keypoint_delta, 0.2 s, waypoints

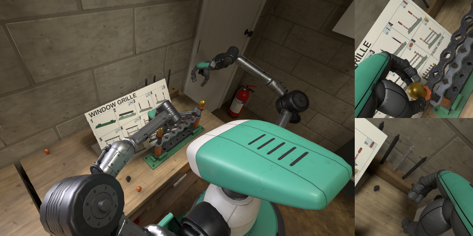R 190 541 802, -3 100 0, -72 -2 69, 35, tips 15 22 124, 24 72 125, 6 72 125, -10 40 66, -21 39 59. L 22 591 504, 1 100 -1, 27 -1 -96, 26, tips 16 -27 124, 24 -68 125, 6 -68 125, -10 -43 56, -22 -42 51. Base. Camera 815, 11 71 69, 99 -15 0

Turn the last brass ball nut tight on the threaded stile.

R499500501t499500500i500500500m500500500r500500500l500500500 L499501502515500513482500484t500500500i500500500m500500499r500500500l500500500 B500500500
